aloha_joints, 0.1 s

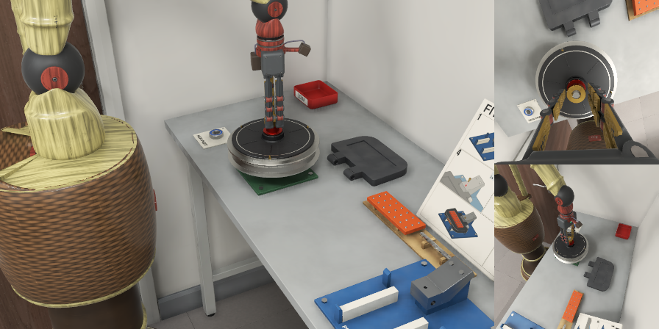R joints -5 6 33 103 0 38 -169, 519 43 168, 0 0 -100, -11 -99 0, 50. Torso joints 266. Base. Camera 192 -1284 874, 16 83 -53, 97 -22 -5
[-0.085, 0.113, 0.569, 1.793, 0.002, 0.666, -2.946, 0.38, 0.266, 0.000, 0.000, 0.000]

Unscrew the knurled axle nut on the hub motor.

[-0.085, 0.114, 0.568, 1.792, 0.002, 0.667, -2.875, 0.38, 0.266, 0.000, 0.000, 0.000]
